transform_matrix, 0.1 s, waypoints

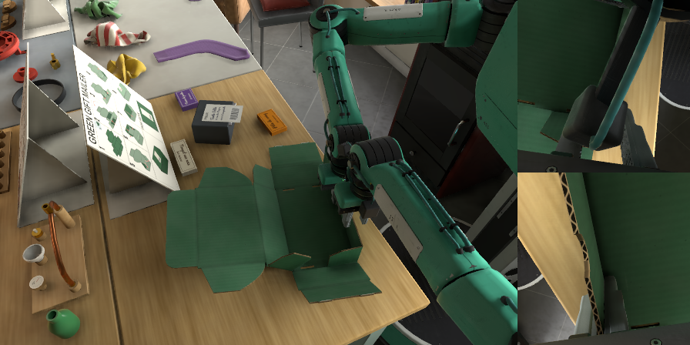R 479 -48 16, 0 1 -100, 100 -1 0, 3. L 485 70 100, 0 -2 -100, -100 -3 0, 30. Base. Camera 741 477 798, -7 -64 -77, -99 15 -3
right matrix: 0.013 1.000 -0.003 0.479 1.000 -0.013 0.011 -0.048 0.011 -0.003 -1.000 0.016; gripper: 0.003
left matrix: 0.030 -1.000 -0.003 0.485 -0.999 -0.030 -0.022 0.070 0.022 0.004 -1.000 0.100; gripper: 0.030
base: 0.000 0.000 0.000

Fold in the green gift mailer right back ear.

right matrix: 0.016 1.000 -0.007 0.480 1.000 -0.016 -0.005 -0.049 -0.005 -0.007 -1.000 0.012; gripper: 0.000
left matrix: -0.014 -1.000 0.004 0.486 -1.000 0.014 -0.005 0.067 0.005 -0.004 -1.000 0.038
